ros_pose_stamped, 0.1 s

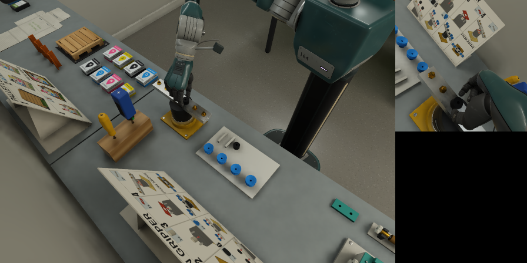R 482 -177 150, 0 -1 -100, 85 52 -1, 18, tips 15 24 124, 15 70 126, 6 43 74, -10 40 66, -21 40 59. Base. Camera 731 334 765, -28 -50 -82, -83 56 -6
pose: {position: {x: 0.4822, y: -0.1772, z: 0.1505}, orientation: {x: 0.491, y: 0.871, z: -0.005, w: 0.003}}
gripper: {position: 0.0177}
thumb: {thumb_x: 0.0153, thumb_y: 0.0239, thumb_z: 0.1241}
index: {index_x: 0.0149, index_y: 0.0700, index_z: 0.1255}
middle: {middle_x: 0.0064, middle_y: 0.0434, middle_z: 0.0739}
ring: {ring_x: -0.0100, ring_y: 0.0400, ring_z: 0.0659}
little: {little_x: -0.0213, little_y: 0.0396, little_z: 0.0591}
base: {forward: 0.0000, left: 0.0000, turn_left: 0.000}

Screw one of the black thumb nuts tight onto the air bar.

pose: {position: {x: 0.4827, y: -0.1773, z: 0.1507}, orientation: {x: 0.476, y: 0.879, z: 0.001, w: 0.000}}
thumb: {thumb_x: 0.0160, thumb_y: 0.0238, thumb_z: 0.1242}
index: {index_x: 0.0148, index_y: 0.0694, index_z: 0.1247}
middle: {middle_x: 0.0063, middle_y: 0.0437, middle_z: 0.0736}
ring: {ring_x: -0.0101, ring_y: 0.0405, ring_z: 0.0654}
little: {little_x: -0.0210, little_y: 0.0396, little_z: 0.0591}
